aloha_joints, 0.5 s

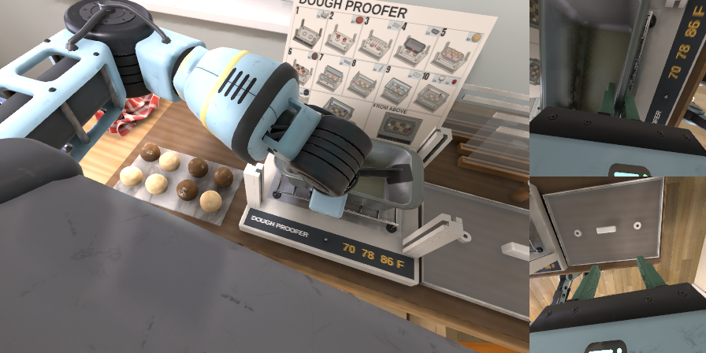R joints 108 77 -68 114 93 -100 26, 433 -412 214, 10 2 -100, 18 -98 0, 66. L joints 113 19 -98 120 59 -78 18, 435 -7 97, 39 -17 -90, -92 -8 -39, 12. Torso joints 427. Base. Head 24 57. Camera 168 28 503, 50 22 -84, 40 -91 0
[1.966, 0.336, -1.718, 2.091, 1.023, -1.367, 0.308, 0.10, 1.878, 1.351, -1.180, 1.992, 1.617, -1.741, 0.456, 0.60, 0.427, 0.000, 0.000, 0.000, 0.416, 0.990]

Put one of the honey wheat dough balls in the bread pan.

[1.971, 0.336, -1.711, 2.099, 1.031, -1.376, 0.312, 0.26, 1.877, 1.351, -1.180, 1.993, 1.617, -1.741, 0.456, 0.60, 0.427, 0.000, 0.000, 0.000, 0.415, 0.990]
